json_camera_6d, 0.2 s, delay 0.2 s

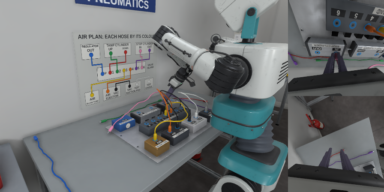R 483 -144 1297, -1 94 33, 21 32 -92, 36. L 134 24 1134, -42 74 53, -52 28 -81, 12. Base. Camera 462, 1 -94 -33
{"right": {"position": [0.483, -0.144, 1.297], "rotation": [0.977, -0.060, 0.204, 0.212, 0.323, -0.922], "gripper": 0.036}, "left": {"position": [0.134, 0.024, 1.134], "rotation": [0.741, 0.615, -0.271, -0.523, 0.275, -0.807], "gripper": 0.012}, "base": [0.000, 0.000, 0.000]}

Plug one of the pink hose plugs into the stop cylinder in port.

{"right": {"position": [0.482, -0.144, 1.298], "rotation": [0.977, -0.061, 0.204, 0.212, 0.322, -0.923], "gripper": 0.036}, "left": {"position": [0.134, 0.042, 1.140], "rotation": [0.743, 0.609, -0.276, -0.524, 0.275, -0.806], "gripper": 0.000}, "base": [0.000, 0.000, 0.000]}
